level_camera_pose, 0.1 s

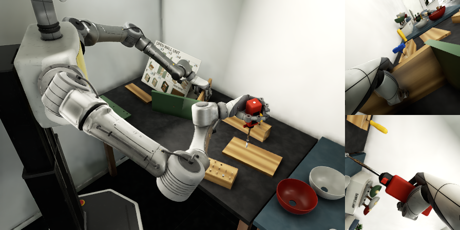R 344 604 778, 87 6 -49, 49 -20 85, 0, tips 17 38 130, 24 59 133, 5 43 125, -12 54 127. L 193 910 1331, 20 98 -6, -92 20 33, 10, tips 16 -32 133, 26 -57 136, 5 -58 135, -12 -59 132. Base. Camera 1736, 0 61 79, 100 0 0
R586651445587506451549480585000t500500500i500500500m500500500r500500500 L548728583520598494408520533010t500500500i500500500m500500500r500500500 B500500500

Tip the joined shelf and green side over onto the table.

R584654453587516453549478584000t492520493i498490497m500495497r500499500 L547731583519598494408520533000t504464485i494522489m500511494r500508496
